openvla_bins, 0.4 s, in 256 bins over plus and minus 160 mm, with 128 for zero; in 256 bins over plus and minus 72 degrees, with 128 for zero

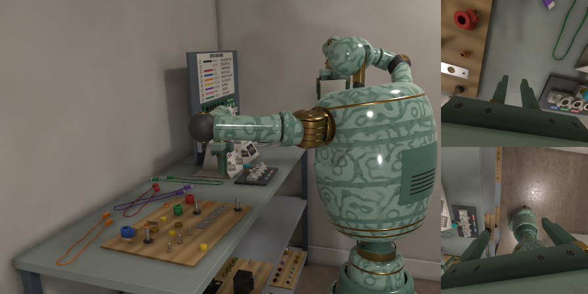R 489 -219 1664, 6 97 23, 100 -5 -6, 110. L 10 91 1491, 6 96 25, 35 -26 90, 27. Base. Camera 537, -6 -97 -23

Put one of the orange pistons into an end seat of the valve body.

128 128 128 128 128 128 255 97 144 65 128 128 128 62 128 128 128
